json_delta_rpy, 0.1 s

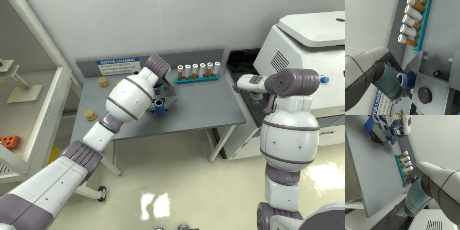R 591 -362 966, 27 -33 -90, 77 63 0, 40, tips 22 17 153, 22 99 154, 9 54 93. L 809 43 878, 26 42 -87, -85 52 0, 27, tips 22 -24 153, 23 -89 155, 9 -55 79. Base. Camera 143 -4 1499, 56 -4 -83, -6 -100 0

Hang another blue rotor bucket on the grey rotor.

{"left": {"position": {"x": -0.1, "y": 0.0, "z": -0.7}, "grip": 0.10}}
